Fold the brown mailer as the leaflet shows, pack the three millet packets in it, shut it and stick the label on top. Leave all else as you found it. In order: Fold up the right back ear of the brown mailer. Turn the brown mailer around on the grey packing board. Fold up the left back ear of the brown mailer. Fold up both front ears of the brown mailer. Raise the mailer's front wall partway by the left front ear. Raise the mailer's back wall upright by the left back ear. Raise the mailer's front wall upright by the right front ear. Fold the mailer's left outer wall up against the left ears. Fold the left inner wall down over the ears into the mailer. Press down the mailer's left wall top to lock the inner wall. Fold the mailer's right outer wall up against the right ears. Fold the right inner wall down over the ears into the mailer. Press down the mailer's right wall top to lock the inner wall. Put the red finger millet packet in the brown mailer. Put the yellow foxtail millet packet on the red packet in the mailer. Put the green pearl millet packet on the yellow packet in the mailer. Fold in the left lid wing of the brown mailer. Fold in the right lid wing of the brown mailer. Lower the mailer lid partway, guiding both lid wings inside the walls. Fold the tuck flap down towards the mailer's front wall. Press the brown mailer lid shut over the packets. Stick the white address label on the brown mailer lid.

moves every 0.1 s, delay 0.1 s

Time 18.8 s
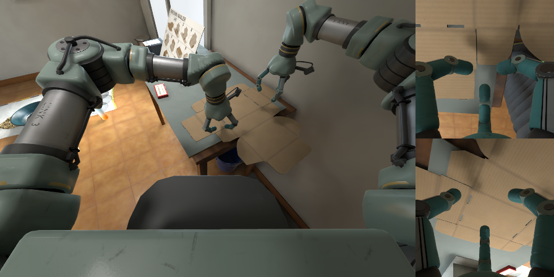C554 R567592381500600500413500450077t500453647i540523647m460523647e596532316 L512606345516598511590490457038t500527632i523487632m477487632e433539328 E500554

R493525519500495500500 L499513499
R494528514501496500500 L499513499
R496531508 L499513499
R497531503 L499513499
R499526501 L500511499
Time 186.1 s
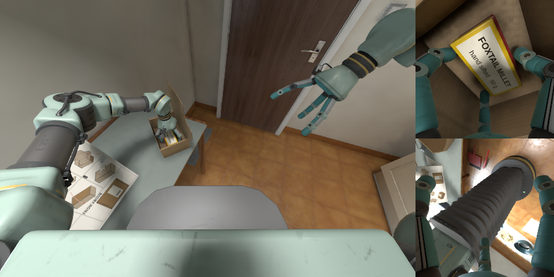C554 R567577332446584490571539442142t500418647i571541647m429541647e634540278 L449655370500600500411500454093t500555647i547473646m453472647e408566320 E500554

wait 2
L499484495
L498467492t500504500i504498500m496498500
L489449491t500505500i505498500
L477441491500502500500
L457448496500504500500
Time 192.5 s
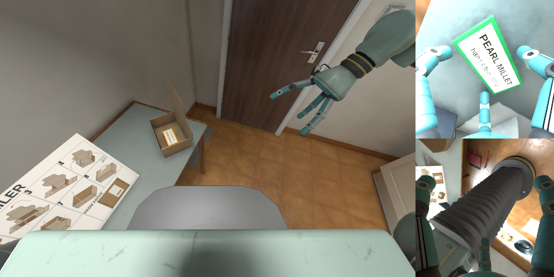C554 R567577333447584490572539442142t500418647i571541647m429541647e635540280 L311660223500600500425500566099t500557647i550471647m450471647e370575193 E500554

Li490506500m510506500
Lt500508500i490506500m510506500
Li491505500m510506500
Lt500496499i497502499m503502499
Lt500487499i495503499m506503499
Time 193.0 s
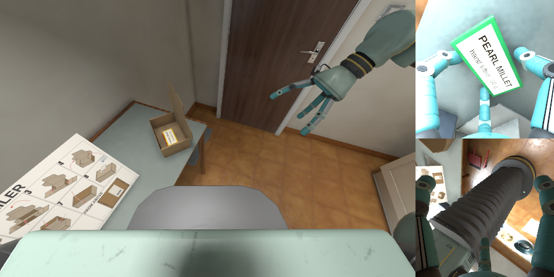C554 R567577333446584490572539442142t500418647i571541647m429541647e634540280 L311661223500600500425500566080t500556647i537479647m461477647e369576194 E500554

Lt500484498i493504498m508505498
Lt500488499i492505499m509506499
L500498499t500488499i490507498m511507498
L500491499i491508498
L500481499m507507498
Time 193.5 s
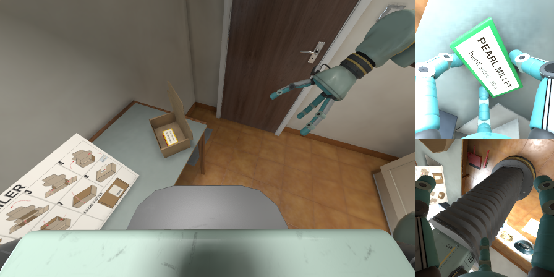C554 R567577333447584490572539442142t500418647i571541647m429541647e635540280 L311661223500600500425500566069t500547647i533478646m466478646e370576194 E500554

L501470499t500488498i494509498m504507499
L501463500
L501465499e501481491
L501472499
L501483499i495510498m503507499
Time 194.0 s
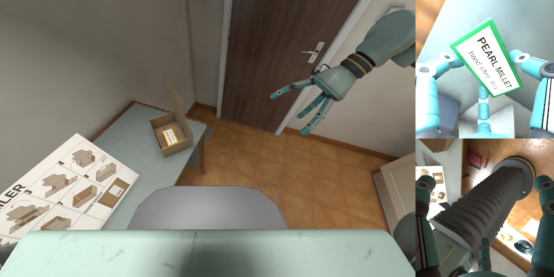C554 R567577333447584490572539442142t500418647i571541647m429541647e635540280 L311649223500600500425500566068t500547647i532478646m467478646e369569191 E500554

hold
hold
hold
L498491513500498500500
L495483528500496500500
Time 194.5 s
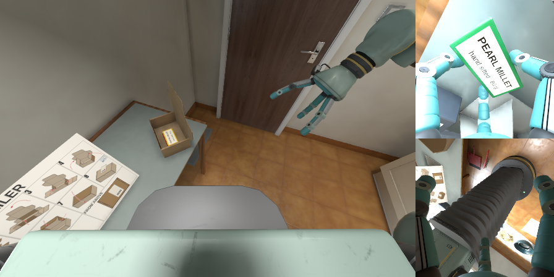C554 R567577333447584490572539442142t500418647i571541647m429541647e635540280 L311646223500600500425500566068t500547647i533478646m467478646e370567190 E500554

L493474549500494500500
L495470561500492500500e480490534
L502472571500490500500i496510498m502507499
L510476573500489500500
L519482574500489500500e485496536
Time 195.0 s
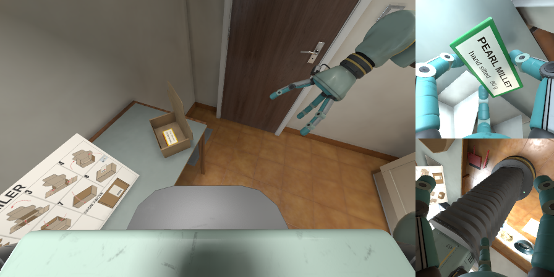C554 R567577333447584490572539442142t500418647i571541647m429541647e635541280 L310636246500600500418500558068t500547647i533479646m467478646e363563200 E500554

L525486574501489500500e487498536
L528488573501489500500i496511498m501506499e487498540
L528488573500489500500e487494546
L529489573500489500500e488491550
L529489574500489500500e490489555
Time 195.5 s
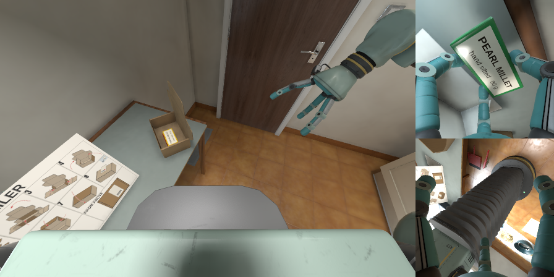C554 R567577333447584490572539442142t500418647i571541647m429541647e635540280 L320631278500600500410501544068t500548647i533479646m467479646e357561217 E500554

L530490573501489500500
L530489573501489501500m500507499
L533492571501489500500
L535494570500488500500
L537496570500488500500
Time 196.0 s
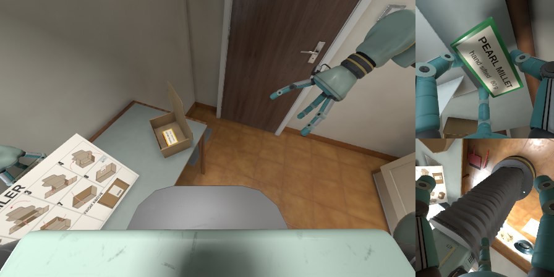C554 R567577333447584490572539442142t500418647i571541647m429541647e635540279 L333628310500600500404500528068t500548647i533479646m467479646e354554241 E500554

L539497570500488500500
L540497570501489500500
L540498569501489500500m499507500
L541498568501489500500i493506498m506505499
L544498565501488500500
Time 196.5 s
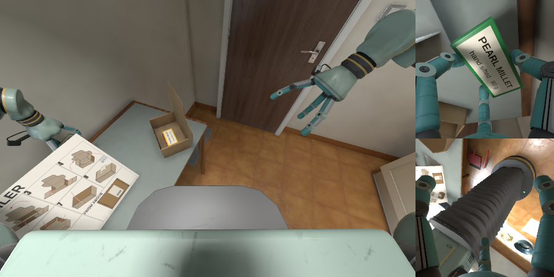C554 R567577333447584490572539442142t500418647i571541647m429541647e635540279 L349628340500600500401500511068t500548647i533479646m466479646e360547271 E500554

L552498558501488500500
L560498549501487500500
L568497537500486500500
L574498527500486500500
L577497520500486500500i495508499m504507499
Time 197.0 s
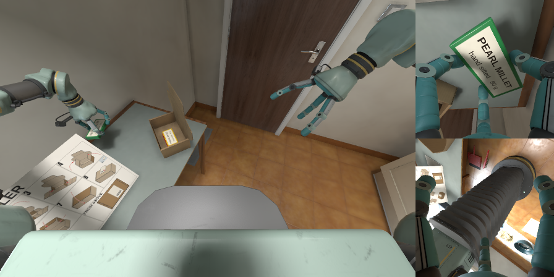C554 R567577332447584490572539442142t500418647i571541647m429541647e635540278 L373628363500600500400500492067t500547646i532478646m468478646e372548293 E500554

L578498517501486500500
L578499514501486500500
L579500511501486500500
L579503504500487500500
L579505498500488500500
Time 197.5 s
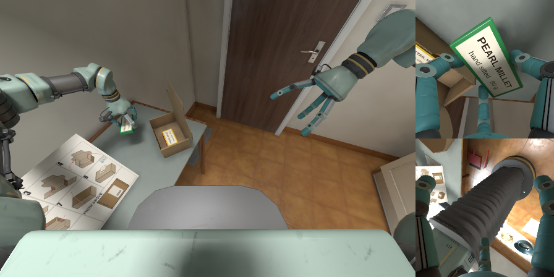C554 R567577332446584490572539442142t500418647i571541647m429541647e635540278 L407628370500600500404500472067t500547646i532478646m467478646e382547305 E500554

L578508490500490499500
L577511485500490499500e531506523
L576515484500491499500i495509498
L571521488500491500500
L550535501
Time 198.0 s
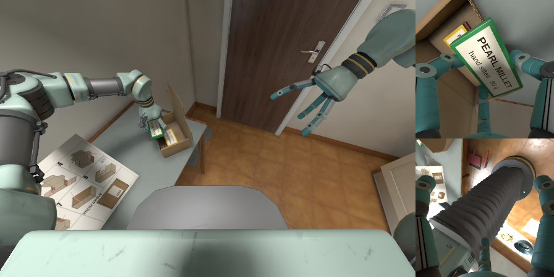C554 R567577332446584490572539442142t500418647i571541647m429541647e635540279 L440633366500600500409500458067t500547646i532478646m467478646e395549314 E500554

L526547514500496500500
L506547516
L499535509
L498519502501500499500
Lt500491499i496506499m503505499
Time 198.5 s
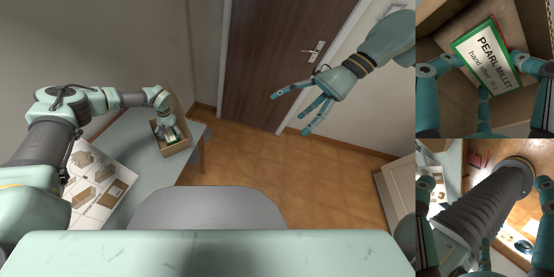C554 R567577332446584490572539442142t500418647i571541647m429541647e634540278 L449650370500600499412499453067t500547646i532478646m467478646e407561320 E500554

Lt500497500i499502500m501502500
Lt500501500i501500500m499500500
L499499499t500502500i502499500m498499500
Lt500503500i503499500m497498500
Lt500503500i504498500m496498500
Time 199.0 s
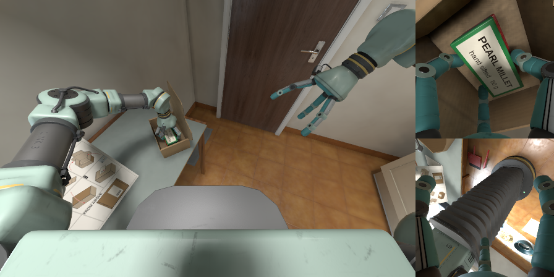C554 R567577332446584490571539442142t500418647i571541647m429541647e634540278 L449651370500600500411500454071t500550647i533477646m466477646e407563321 E500554

Lt500509500i513495500m488495500
Lt500506500
Lt500501500m491497500
Li504499500
hold
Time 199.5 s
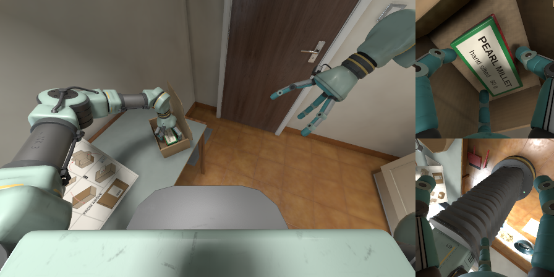C554 R567577332446584490572539442142t500418647i571541647m429541647e634540278 L450651370500600500411500454092t500555647i546472646m454473646e407563321 E500554

hold
hold
hold
L498498498
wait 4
R498498498499508499500t500508500i493496500m507496500 L499484495t500491500i493505500m505503500
R498498497497517498500t500512500i490494500m510494500 L499468491501501499500t500489500i491506500
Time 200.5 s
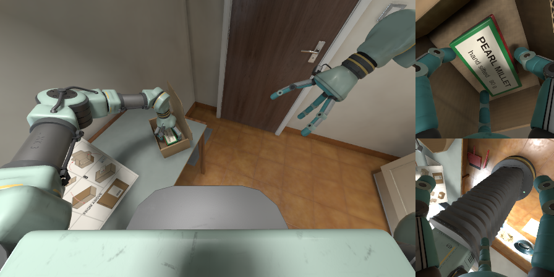C554 R567577332446584490571539442142t500418647i571541647m429541647e634540278 L449651370500600500411500454093t500555647i547473646m453472646e407563320 E500554

R497497496496527496500t500511500i490495500m509494500 L499447488505508494500t500495500i496503500m505503500
R496496494495534495500t500508499i491495499m509495499 L499436487511517489500t500496500i496502501m504503501
R495496494494538494500t500506500i491495500m509495500 L498434490516526483500i498501500m504503501
R494495494494540494500t500505500i491494500m509495500 L498438493520532479500i497502500m502502500
R495496495494540494500t500506500i490494500m510494500 L497444497522536476500t500494499i492505499m507504499
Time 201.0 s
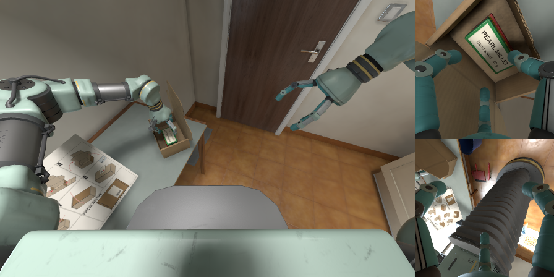C554 R566577331450587505546531417114t500434647i556532647m444532647e637541273 L449631366512599510406514469075t500545647i539477647m460477647e393552314 E500554

R495496496494540495500t500507500i490494500m510494500 L497447500523537475500t500498500i498501500m502501500
R495497496494540495500t500508500i490495500m510494500 L497449501524537475500t500501500i501499500
R495496496494540495500t500508500i491495500m510494500 L498449501524537475500
R495496496494540495500t500508500i496498500m504498500e491485514 L498450502524536475500
R496496496494539495500t500508500i496498500m504498500 L498451502523536475500
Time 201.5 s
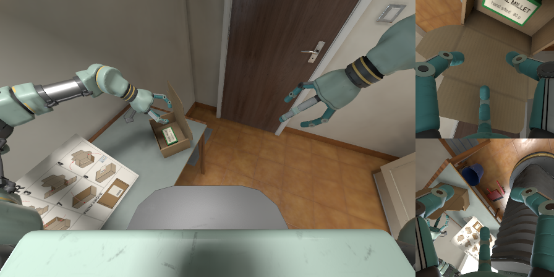C554 R565576331466592522493521402085t500444647i542524647m458524647e637539273 L450608367555581522417548530070t500543647i537479646m463478647e375553298 E500554

R496497496494539495500t500508500 L498451502523536475500
R496497496493539495500t500500499i496497499m505497499 L500451502523536475500
R496497497494534495500t500507499i487492497m513492497 L501457502521531479500
R497497498496526496500t500502500i498499500m502499500 L501467501517524483500
R498498498498516498500t500510499i493496499m506496499 L501479500511515490500
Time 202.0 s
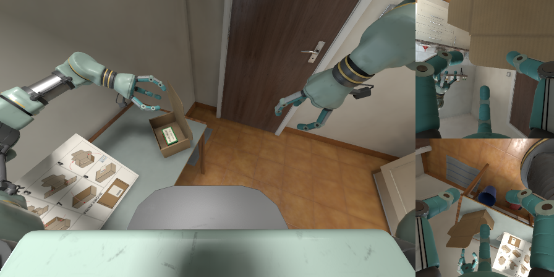C554 R564575330488596526442515420069t500452646i535520646m466520646e632532281 L451587368587550506465551578071t500544647i537478646m463478647e376559297 E500554

Rt500501500i506504501m493504501
hold
hold
hold
L500499499500500500500
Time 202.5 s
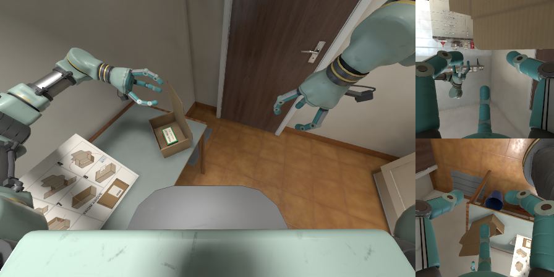C554 R564574329493596526432515428069t500457646i536521646m463521646e630530284 L451581368591541499480546587071t500544647i537478646m463478647e378560300 E500554

B500499501
B501497504
R501499499 B502492509
B503488514
R503500499500500500500 B504483519
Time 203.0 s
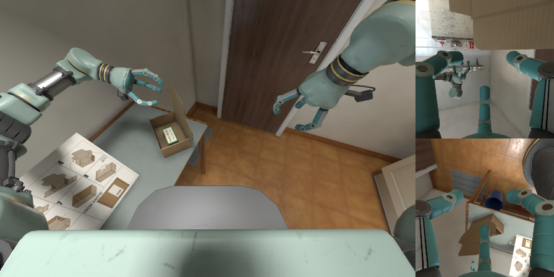C554 R564574329494596526432515428070t500457646i537522646m462522646e631530284 L451582368591541499480546587071t500544647i537478646m463478647e379560300 E500554

B506479523
B507475528
B508472533
B509468538
B511464542
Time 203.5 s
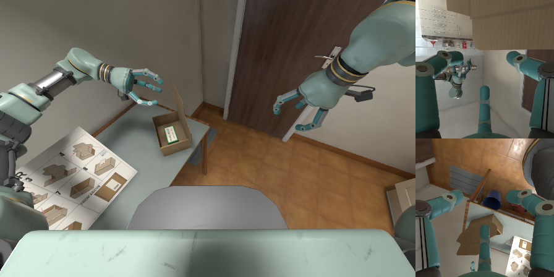C554 R564575330494596526432515428070t500457646i537522646m462522646e631530286 L451581368591541499480546587071t500544647i537478646m463478647e379560299 E500554

B512460546
B513457551
B514454555
B515451558
B516448561
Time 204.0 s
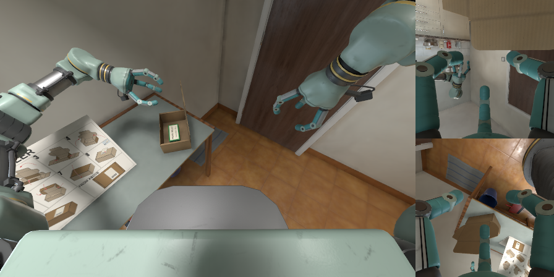C554 R564575330494596526432515428070t500457646i537522646m462522646e630530284 L451581368591541499480546587071t500544647i537478646m463478647e379560301 E500554

B517445565
B518442568
B519440570
B520438572
B521436575
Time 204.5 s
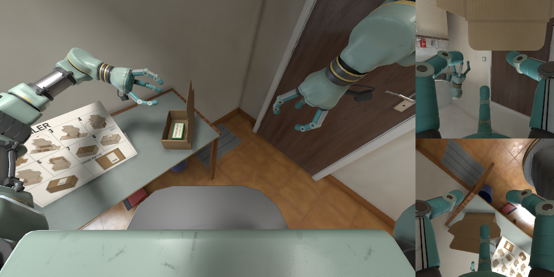C554 R564574330494596526432515428070t500457646i537522646m462522646e632530289 L451581368591541499480546587071t500544647i537478646m463478647e380560298 E500554

B521435578
B522434579
B522432580
B523431581
L501499499 B523431582
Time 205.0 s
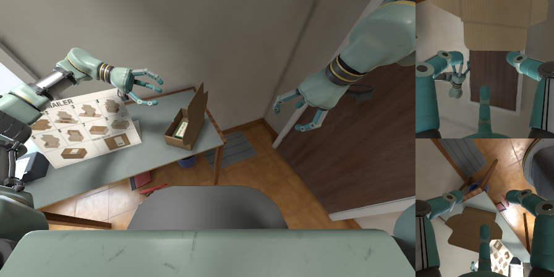C554 R564575330494596526432515428070t500457646i537522646m462522646e630530285 L451581368591541499480546587071t500544647i537478646m463478647e379560301 E500554

B523431582
R500499500 B523430582
B523430582
B523431582
B523432581
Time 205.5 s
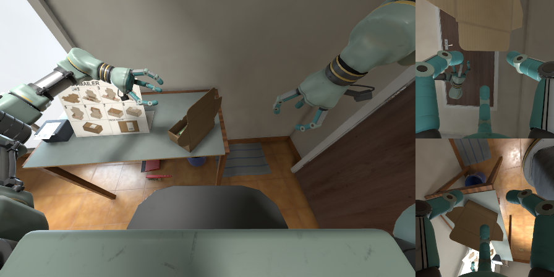C554 R564575330494596526432515428070t500457646i537522646m462522646e630530285 L451581368591541499480546587071t500544647i537478646m463478647e378560301 E500554

B522432580
B521433579
B521435577
B521437575
B520438573
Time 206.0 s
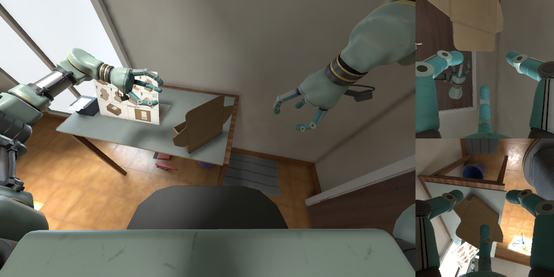C554 R564575330493596526432515428070t500457646i537522646m462522646e629530284 L451581368591542499480546587071t500544647i537478646m463478647e378560301 E500554

B519440570
B518443567
B517446564
B516448562
B515450558
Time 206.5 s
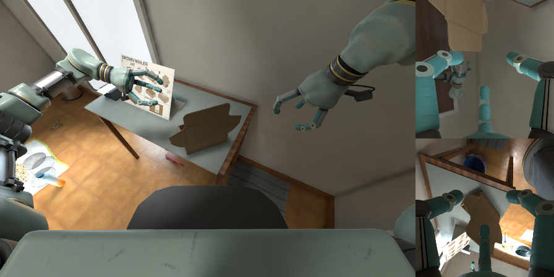C554 R564575330493596526432515428070t500457646i537522646m462522646e629530284 L451581368591542499480546587071t500544647i537478646m463478647e378560300 E500554

B514454554
B513457550
B512461546
B511464542
B509468537
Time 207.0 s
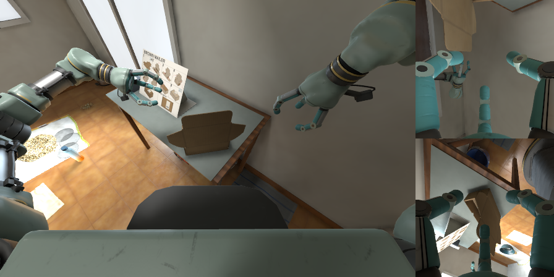C554 R564575330493596526432515428070t500457646i537522646m462522646e629530284 L451581368591542499480546587071t500544647i537478646m463478647e378560300 E500554

B508472533
B507476528
B505480524
B504484519
B503488513
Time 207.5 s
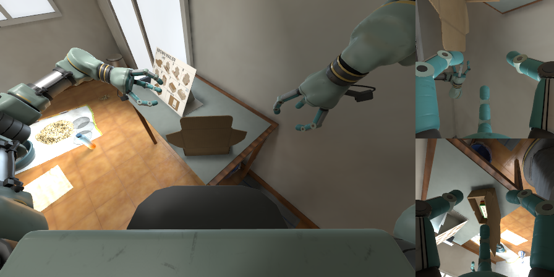C554 R564575329493596526432515428070t500457646i537522646m462522646e629530284 L451581368591542499480546587071t500544647i537478646m463478647e378560300 E500554

B502493508
hold
hold
hold
R499500499 L499500498
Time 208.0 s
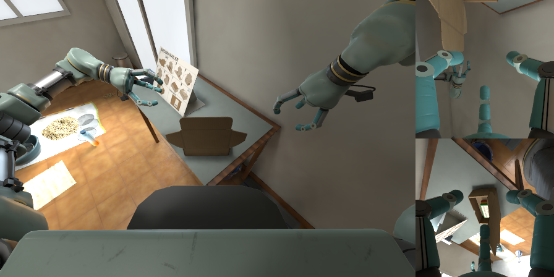C554 R564575329493596526432515428070t500457646i537522646m462522646e630530284 L451581368591542499480546587071t500544647i537478646m463478647e378560300 E500554

R501504499e499505502 L501504499e503505503
R502511499e499512502 L502510499e503512503
R501518499e499519502 L502517499e503519503
R500524499e499525502 L501524499e503525503
R499529499e499529502 L500529498e503529502
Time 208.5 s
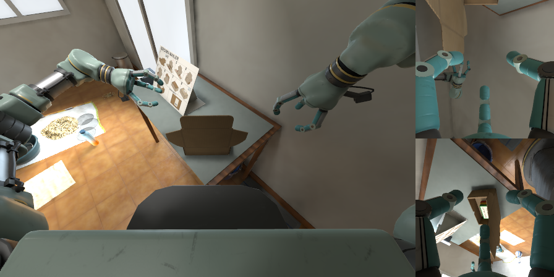C554 R564575329494596526432515428070t500457646i537522646m462522646e630531284 L451582368591542499480546587071t500544647i537478646m463478647e378561300 E500554

R499530498e499530502 L499530498e502530502
R500528498e499529501 L500527498e502529502
R501527498e499529501 L500526499e502528503
R501526499e499528502 L501525499e503528503
R501524499e499526502 L500524499e503526503
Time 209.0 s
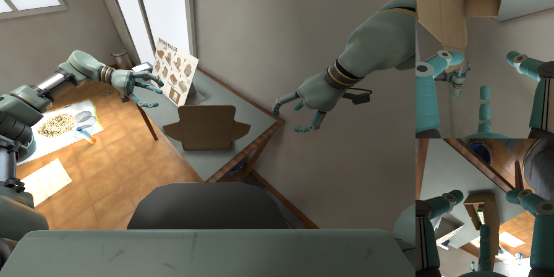C554 R564576329494596526432515428070t500457646i537522646m462522646e630531284 L451583368591541499480546587071t500544647i537478646m463478647e379561300 E500554

R500522499e499524502 L500522499e503525503
R500521499e499524502 L500521498e502524502
R500523499e499524502 L500523498e502524502
R500522499e499523502 L500522498e502523502
R500521499e499522502 L500521499e502523503
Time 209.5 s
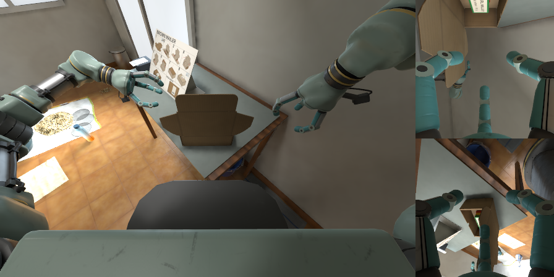C554 R564577329494596526432515428070t500457646i537522646m462522646e630531284 L451583368591541499480546587071t500544647i537478646m463478647e378561300 E500554

R500521499e499523502 L500521499e502523503
R500521499e499524502 L501521499e502524503
R500523498e499525502 L501523499e502525503
R500523498e499525502 L501523498e502525503
R500522499e499524502 L500522498e502524502
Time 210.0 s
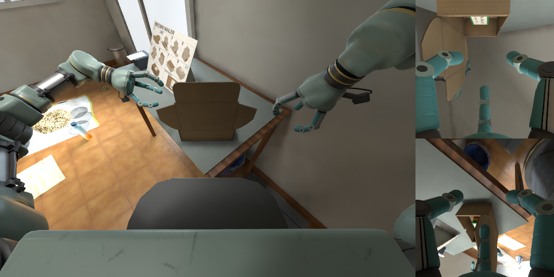C554 R564576330494596526432515428070t500457646i537522646m462522646e630531284 L451583368591541499480546587071t500544647i537478646m463478647e379561300 E500554

R500520499e499522502 L500519498e502522502
R500515499e498519501 L500514499e502519503
R500509499e498513501 L500508499e503515503
R500503499 Le502508502
hold
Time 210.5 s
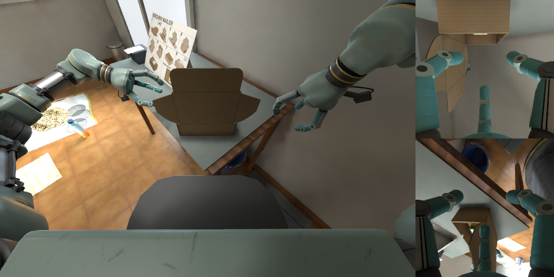C554 R564575330494596526432515428070t500457646i537522646m462522646e630530284 L451582368591541499480546587071t500544647i537478646m463478647e378560300 E500554

hold
hold
hold
R484502501500504500500 L509500499
R466503503500509501500 L519500499
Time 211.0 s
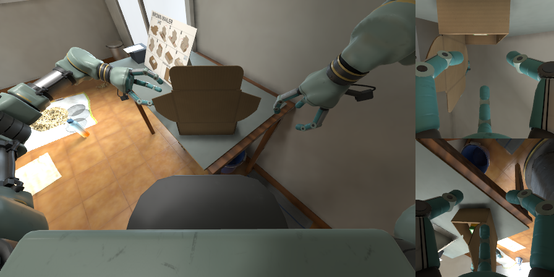C554 R564574330494596526432515428070t500457646i537522646m462522646e630530284 L451581368591541499480546587071t500544647i537478646m463478647e378560300 E500554

R444505507501514501500 L531500498
R433506509501517501500 L536500499500499500500
R436506507501516501500 L534500499
R450505505501513501500 L526499498
R471502502501508501500 L516498498
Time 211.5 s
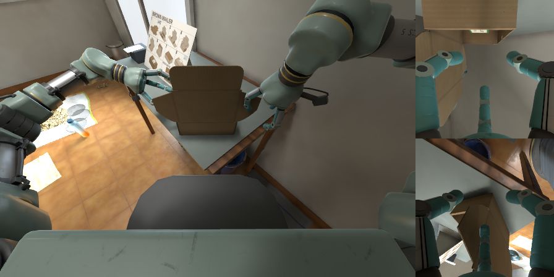C554 R541577333499596528419515444070t500457646i537522646m462522646e613526303 L464582368591542500479546586071t500544647i537478646m463478647e382561303 E500554

hold
hold
hold
L501499499
hold
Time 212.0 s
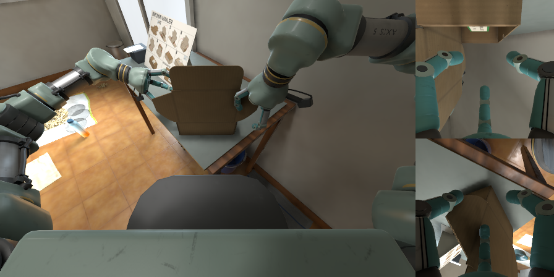C554 R536577334499596528416515448070t500457646i537522646m462522646e605525309 L466581368591542500479546586071t500544647i537478646m463478647e383562304 E500554

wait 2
L502499498
R501500499
hold
L501499499
hold
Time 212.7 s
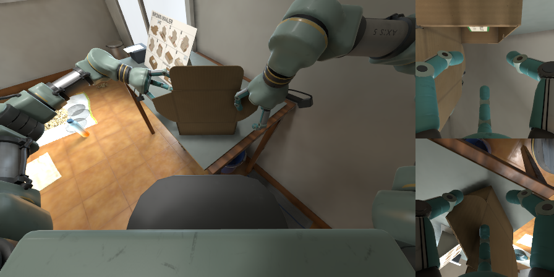C554 R536578334499596528416515448070t500457646i537522646m462522646e606526309 L467582368591542500479546586071t500544647i537478646m463478647e383562304 E500554

hold
L508511494
R500498499500501500500 L514522490
R497498505500502500500 L514527491
R493497512500503501500 L508523495
R491497513 L503516498
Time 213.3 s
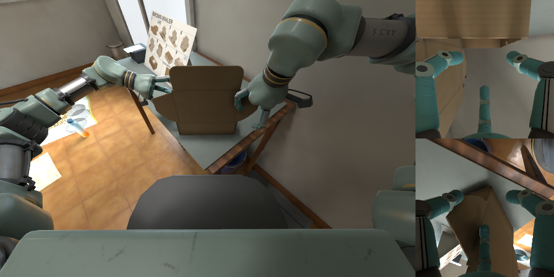C554 R536578334500596528415515449070t500457646i537522646m462522646e605526309 L470588366591542500479546586071t500544647i537478646m463478647e383565304 E500554

R491498509500500501500 L500512498
R495498506500493501500
R499499506500485501500
R502500508501477502500 L501505498
R503501510503470502500t500502500 L501505498
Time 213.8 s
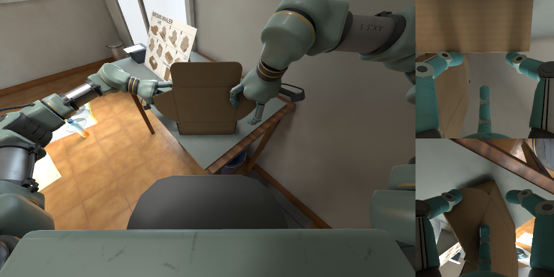C554 R533577339497596527418513445071t500455646i537522646m463522646e603526311 L471591366591541500480545587070t500543646i536477646m463478647e383568303 E500554

R503503513509463503500 Li502502501
R501505515516457504500t500504500e530522482 Lt500502501
R498510515527455508500t500505500e539534474 Lt500503501i503503501
R495513514535455512500t500503500i499499500m501499500
R494514512537459517500t500506499i494496499m505496499 Li504503500
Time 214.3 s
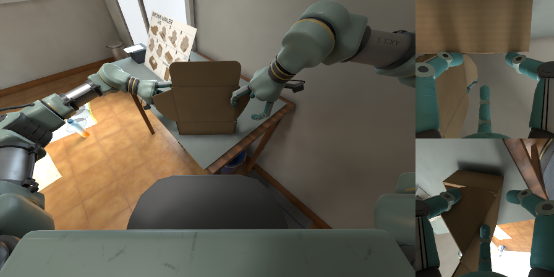C554 R533579345476590536456522413073t500453647i537522646m463523646e614534304 L470591366591541501479544587069t500542646i536477647m463478647e383568304 E500554

R493513510536463519500t500510498i490494498m509492498
R493512509532467520500t500512498i488493498m512490498 Lt500503501
R493510508525474518500t500510499i494496499m508490499 Li505503500
R493507507519480516500t500506499i501500500m504491500 Lt500504501
R493505506515484514500t500504499i505503501m502492500e504526489 Lt500504500
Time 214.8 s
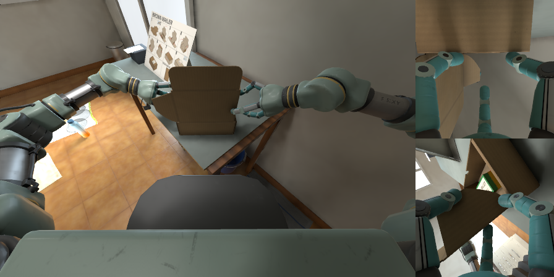C554 R529584350432556547492559419063t500454647i526515645m467526645e630556288 L470592366591541501479544587069t500543647i536478647m463478647e383568304 E500554

R493505506513486513500t500502499i506504501m500493500e500527494 Li506503500
R493505507512487513500t500502500i506504502m500495501e496535497
R494507507512487514500t500502500e492545497
R493509506511487515500t500501500i503502501m502497501e486558497
R495507504509490513500t500502500i501500500m505497500e486551497 Li507502500
